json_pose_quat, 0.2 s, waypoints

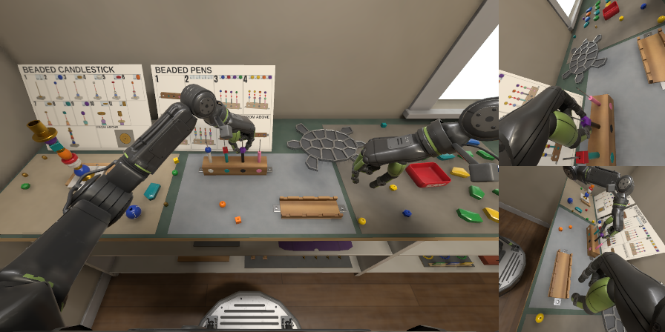R 380 -279 171, -2 1 -100, 34 94 0, 12, tips 15 28 124, 15 66 126, 6 44 74, -10 40 66, -21 39 59. L 554 21 108, 1 1 -100, -51 86 0, 7, tips 15 -30 124, 16 -60 126, 7 -44 65, -10 -42 57, -21 -41 52. Base. Head 0 50. Camera 99 -2 564, 64 0 -77, 0 -100 0
{"right": {"position": [0.380, -0.279, 0.171], "rotation": [0.009, -0.175, -0.985, -0.003], "gripper": 0.012, "thumb": [0.015, 0.028, 0.124], "index": [0.015, 0.066, 0.126], "middle": [0.006, 0.044, 0.074], "ring": [-0.010, 0.040, 0.066], "little": [-0.021, 0.039, 0.059]}, "left": {"position": [0.554, 0.021, 0.108], "rotation": [0.006, -0.263, 0.965, 0.003], "gripper": 0.007, "thumb": [0.015, -0.030, 0.124], "index": [0.016, -0.060, 0.126], "middle": [0.007, -0.044, 0.065], "ring": [-0.010, -0.042, 0.057], "little": [-0.021, -0.041, 0.052]}, "base": [0.000, 0.000, 0.000], "head": [0.001, 0.874]}

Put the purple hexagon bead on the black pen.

{"right": {"position": [0.380, -0.279, 0.170], "index": [0.015, 0.065, 0.125]}, "left": {"position": [0.554, 0.021, 0.107], "rotation": [0.005, -0.272, 0.962, 0.003], "gripper": 0.000, "thumb": [0.016, -0.031, 0.123], "index": [0.016, -0.058, 0.125], "ring": [-0.011, -0.041, 0.058]}}
